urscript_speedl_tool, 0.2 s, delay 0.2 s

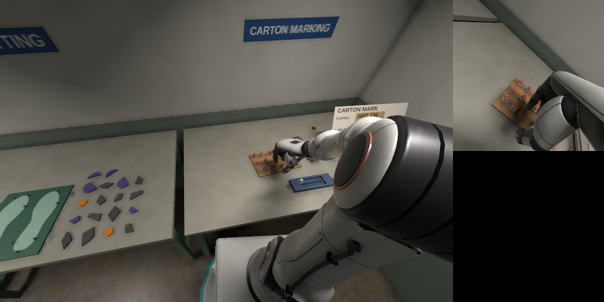R 264 626 479, 0 100 1, -38 -1 93, 27, tips 21 33 176, 21 100 178, 9 62 105, -14 57 94, -30 55 84. Base. Camera 729, 0 74 67, 100 0 0

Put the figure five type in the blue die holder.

speedl(in_tool([0.091, 0.101, 0.065, 0.02, -0.02, -0.39]), a=5)
rq_move(204)
set_thumb([0.000, 0.000, 0.000])
set_index([0.000, 0.000, 0.000])
set_middle([0.000, 0.000, 0.000])
set_ring([0.000, 0.000, 0.000])
set_little([0.000, 0.000, 0.000])
set_base([0.000, 0.000, 0.00])
